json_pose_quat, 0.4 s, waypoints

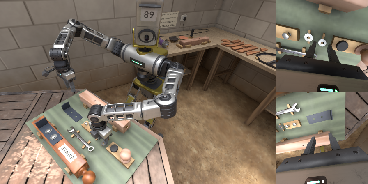R 458 -210 198, 0 0 -100, 0 -100 0, 44. L 513 105 56, 0 0 -100, 0 100 0, 38. Base. Camera 711 467 726, -60 -45 -66, -62 78 3
{"right": {"position": [0.458, -0.210, 0.198], "rotation": [0.001, -1.000, -0.001, 0.001], "gripper": 0.044}, "left": {"position": [0.513, 0.105, 0.056], "rotation": [0.000, 0.000, -1.000, 0.000], "gripper": 0.038}, "base": [0.000, 0.000, 0.000]}

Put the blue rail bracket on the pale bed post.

{"right": {"position": [0.504, -0.271, 0.108], "rotation": [-0.001, -1.000, 0.000, -0.002]}, "left": {"position": [0.512, 0.105, 0.056], "rotation": [0.000, 0.001, -1.000, 0.000]}}
